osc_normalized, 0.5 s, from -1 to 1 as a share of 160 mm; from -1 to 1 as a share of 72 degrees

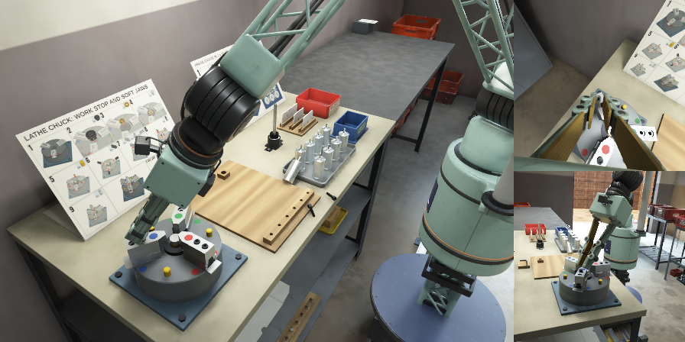R 584 822 176, 49 24 -84, 46 -89 2, 17. Base. Camera 94 1133 701, 45 -67 -58, -83 -56 1

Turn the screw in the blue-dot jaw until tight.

[0.015, -0.017, -0.001, -0.081, 0.118, 0.177, 0.81, 0.000, 0.000, 0.000]
